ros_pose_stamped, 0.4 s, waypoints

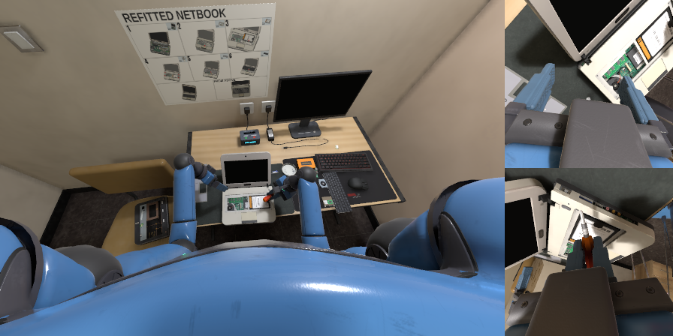R 382 -120 834, 1 52 -85, -83 -47 -30, 15. L 459 130 857, 1 -43 -90, -78 -57 27, 94. Base. Head -5 60. Camera 97 -5 1614, 49 -4 -87, -8 -100 0
right_pose: {position: {x: 0.3823, y: -0.1205, z: 0.8344}, orientation: {x: -0.849, y: 0.453, z: 0.124, w: 0.242}}
right_gripper: {position: 0.0154}
left_pose: {position: {x: 0.4587, y: 0.1299, z: 0.8574}, orientation: {x: 0.881, y: -0.418, z: 0.098, w: 0.197}}
left_gripper: {position: 0.0940}
base: {forward: 0.0000, left: 0.0000, turn_left: 0.000}
head: {pan: -0.081, tilt: 1.052}

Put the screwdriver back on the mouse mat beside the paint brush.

right_pose: {position: {x: 0.3872, y: -0.1908, z: 0.8231}, orientation: {x: -0.961, y: 0.230, z: 0.035, w: 0.150}}
right_gripper: {position: 0.0000}
left_pose: {position: {x: 0.5359, y: 0.2083, z: 0.8221}, orientation: {x: 0.977, y: -0.190, z: 0.019, w: 0.097}}
base: {forward: -0.0001, left: 0.0001, turn_left: 0.000}
